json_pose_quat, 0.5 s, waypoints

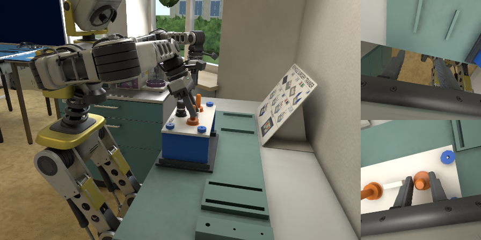R 427 -53 191, 43 2 -90, 3 -100 -1, 30. L 353 338 173, 0 0 -100, 4 -100 0, 60. Base. Camera 567 -849 496, -21 90 -39, 97 24 2
{"right": {"position": [0.427, -0.053, 0.191], "rotation": [0.006, -0.975, -0.015, -0.221], "gripper": 0.030}, "left": {"position": [0.353, 0.338, 0.173], "rotation": [0.002, -1.000, -0.020, 0.000], "gripper": 0.060}, "base": [0.000, 0.000, 0.000]}

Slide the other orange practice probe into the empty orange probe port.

{"right": {"position": [0.402, -0.080, 0.259], "rotation": [0.003, -0.975, -0.016, -0.221], "gripper": 0.068}}
